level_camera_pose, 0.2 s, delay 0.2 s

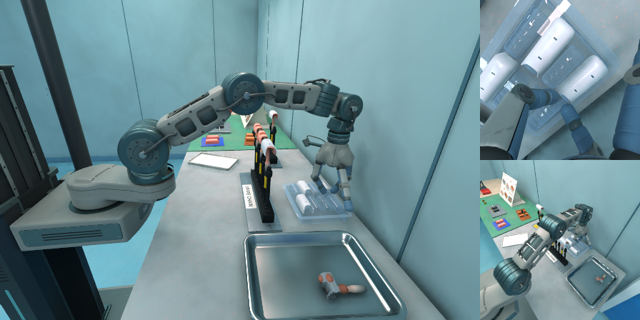R 284 372 626, 0 100 0, 100 0 5, 12, tips 0 -16 158, 124 0 138, 0 15 158, -124 0 138. Base. Camera 435, 0 40 92, 100 0 0
R571593407500600500600500505012t500500500i500500500m500500500r500500500 B500500500

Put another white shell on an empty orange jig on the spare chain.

R571593410500600500600500505012
